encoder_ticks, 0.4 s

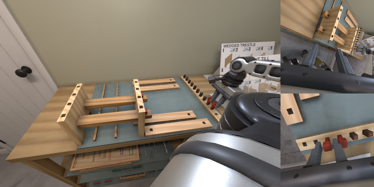R joints 82 128 -97 103 95 -75 -84, 134 -599 75, 4 5 -100, 84 -54 1, 28. L joints 97 61 -71 103 -56 77 -149, 436 162 326, 13 -68 -72, -33 -72 62, 44. Torso joints 457. Base. Camera 104 -56 460, 57 -51 -64, -66 -75 0
2984,3506,944,3219,3132,1190,1092,28,3154,2741,1242,3218,1405,2923,350,44,457,0,0,2048

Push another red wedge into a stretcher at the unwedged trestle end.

2984,3507,947,3219,3133,1188,1092,8,3154,2741,1242,3218,1405,2923,350,44,457,0,0,2048
